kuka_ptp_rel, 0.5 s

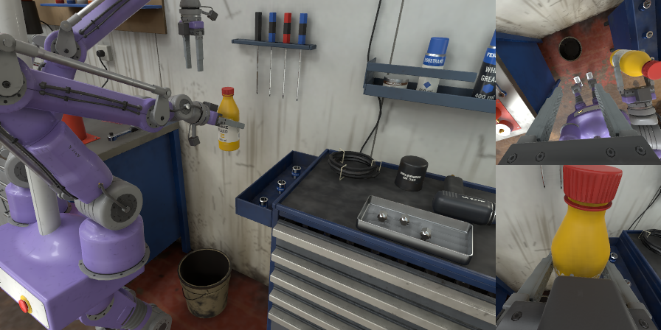R joints 3 -31 109 -17 20 18, 414 -220 1085, 89 -14 -42, -15 -99 0, 69. L joints -30 22 51 -3 85 -165, 430 -60 1249, 0 0 -100, -26 -97 0, 56. Torso joints 306. Camera -404 -792 1451, 75 47 -46, 53 -85 1

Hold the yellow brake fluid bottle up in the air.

R: PTP_REL {A1 -13.24, A2 6.24, A3 2.98, A4 4.69, A5 -0.39, A6 -7.02}
R: GRIP(61.7)
